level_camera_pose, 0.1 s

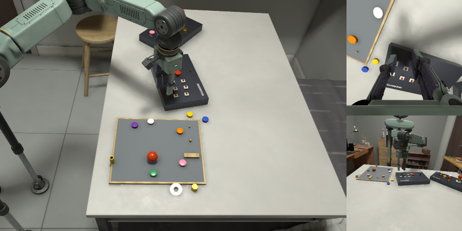R 24 710 735, 0 100 1, -55 -1 83, 34. Camera 789, 5 76 65, 100 -7 0
R506677434500600501445499583034

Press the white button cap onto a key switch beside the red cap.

R501680421500600500439500579034
